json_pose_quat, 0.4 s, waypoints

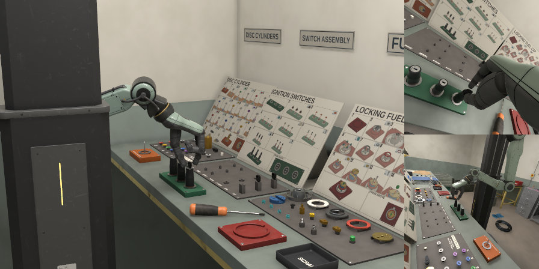R 14 -391 921, -1 -6 -100, -4 -100 6, 7, tips 19 38 149, 21 75 150, 8 53 85, -13 48 77. Base. Camera -1456 63 1347, 92 -31 -22, -32 -95 -1
{"arm": {"position": [0.014, -0.391, 0.921], "rotation": [0.031, 0.999, -0.021, -0.006], "gripper": 0.007, "thumb": [0.019, 0.038, 0.149], "index": [0.021, 0.075, 0.150], "middle": [0.008, 0.053, 0.085], "ring": [-0.013, 0.048, 0.077]}, "base": [0.000, 0.000, 0.000]}

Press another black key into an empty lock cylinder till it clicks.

{"arm": {"position": [-0.002, -0.436, 0.960], "rotation": [0.033, 0.999, -0.026, -0.003], "index": [0.021, 0.075, 0.149], "middle": [0.008, 0.052, 0.090], "ring": [-0.013, 0.048, 0.080]}, "base": [0.000, 0.000, -0.001]}
